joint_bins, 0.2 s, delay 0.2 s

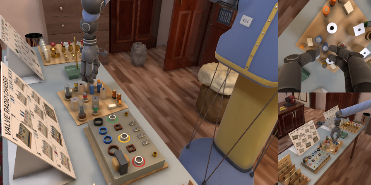R joints 108 38 -124 93 -66 13 97, 832 -308 102, 0 0 -100, 70 71 0, 23, tips 0 -24 176, 15 22 178, -15 22 178. Torso joints 691. Base. Camera 1089 617 651, -42 -72 -55, -89 46 8

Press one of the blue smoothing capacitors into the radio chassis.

124 128 128 127 130 125 129 45 128 128 128 128 128 128 128 128 128 128 128 128 128
